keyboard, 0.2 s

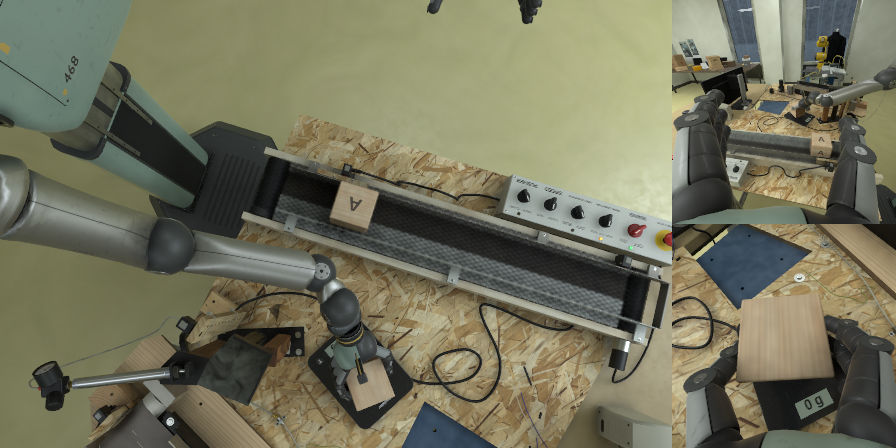R 62 1039 -203, 25 67 -69, -94 -1 -35, 83, tips 0 -51 145, 23 49 147, 0 49 147, -23 50 147. L 229 661 440, -11 7 -99, -99 13 11, 126, tips 0 76 145, 23 -74 147, 0 -74 147, -23 -74 147. Camera 1149, -1 99 14, 100 1 0

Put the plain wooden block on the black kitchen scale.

R> a1 f8 s2 x15
